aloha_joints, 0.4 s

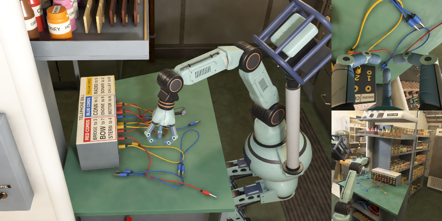R joints -30 11 72 1 70 -60, 496 285 103, 15 24 -96, 1 97 25, 28, tips 0 -22 133, 19 11 133, -19 11 133. Torso joints 47. Base. Camera 521 1277 1112, -4 -76 -65, -100 3 2
[-0.530, 0.184, 1.265, 0.021, 1.228, -1.047, 0.20, 0.000, -0.022, 0.133, 0.019, 0.011, 0.133, -0.019, 0.011, 0.133, 0.047, 0.000, 0.000, 0.000]

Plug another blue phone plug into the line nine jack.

[-0.687, 0.248, 1.292, -0.007, 1.324, -1.486, 0.20, 0.000, -0.022, 0.133, 0.019, 0.012, 0.133, -0.020, 0.011, 0.133, 0.047, 0.000, 0.000, 0.000]
